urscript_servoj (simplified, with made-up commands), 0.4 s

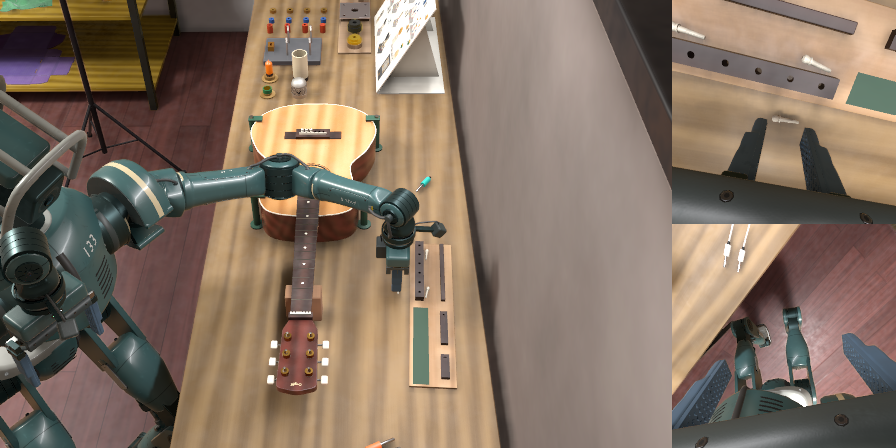R joints 155 34 -111 99 -36 101 -119, 324 -139 1152, 0 0 -100, 0 -100 0, 110. L joints 62 64 -47 69 -108 102 33, 485 524 834, 0 0 -100, 56 -83 0, 34. Torso joints 271. Base. Camera 1122 -474 2132, -45 56 -69, 79 61 -2
right: servoj([2.6998, 0.5945, -1.9332, 1.7309, -0.6320, 1.7688, -2.0833])
right: rq_move(0)
left: servoj([1.0856, 1.1109, -0.8263, 1.2079, -1.8822, 1.7718, 0.5771])
left: rq_move(176)
set_torso([0.271])
set_base([0.000, 0.000, 0.0000])

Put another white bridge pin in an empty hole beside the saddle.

left: servoj([1.1036, 1.1100, -0.8241, 1.2092, -1.8835, 1.7931, 0.5779])
set_base([0.000, 0.000, -0.0001])
